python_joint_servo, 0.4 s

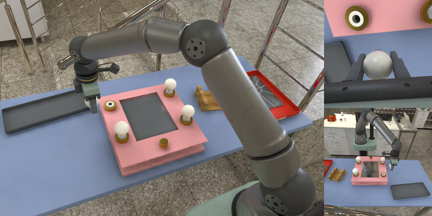R joints -21 46 20 74 -16 63 -46, 571 334 995, 0 0 -100, -100 3 0, 46. Torso joints 559. Base. Camera -72 414 1626, 62 -34 -71, -41 -91 8
arm.servo_j([-0.363, 0.797, 0.342, 1.289, -0.277, 1.103, -0.807])
arm.gripper.move(0.046)
torso.move(0.559)
base.move(0.000, 0.000, 0.000)

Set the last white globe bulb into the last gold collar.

arm.servo_j([-0.219, 0.832, 0.541, 1.287, -0.438, 1.144, -1.664])
arm.gripper.move(0.043)
